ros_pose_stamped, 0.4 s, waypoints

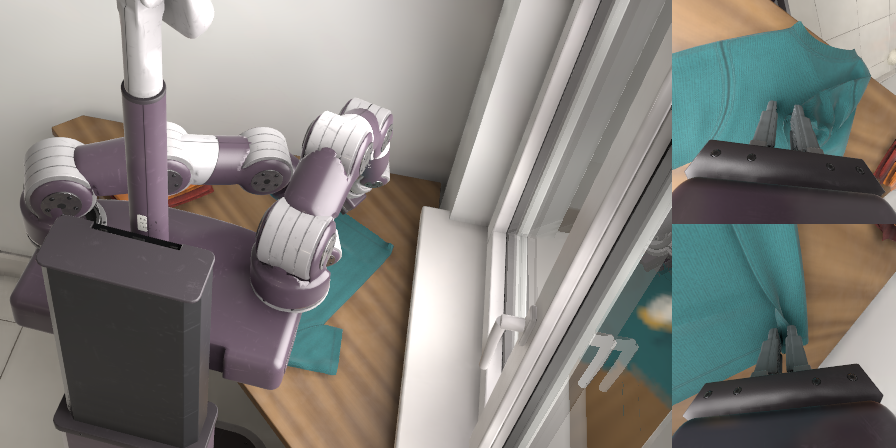R 526 -168 29, 22 45 -86, 37 78 50, 12. L 219 -129 25, -14 39 -91, 46 84 29, 22. Base. Camera -857 -313 1604, 65 5 -76, 21 -97 12
right_pose: {position: {x: 0.5258, y: -0.1680, z: 0.0287}, orientation: {x: 0.213, y: 0.942, z: 0.254, w: 0.058}}
right_gripper: {position: 0.0122}
left_pose: {position: {x: 0.2186, y: -0.1287, z: 0.0254}, orientation: {x: -0.220, y: -0.952, z: -0.180, w: 0.113}}
left_gripper: {position: 0.0223}
base: {forward: 0.0000, left: 0.0000, turn_left: 0.000}

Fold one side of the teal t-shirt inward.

right_pose: {position: {x: 0.5078, y: -0.2039, z: 0.0452}, orientation: {x: 0.214, y: 0.942, z: 0.254, w: 0.056}}
right_gripper: {position: 0.0242}
left_pose: {position: {x: 0.2122, y: -0.1543, z: 0.0442}, orientation: {x: -0.220, y: -0.952, z: -0.179, w: 0.113}}
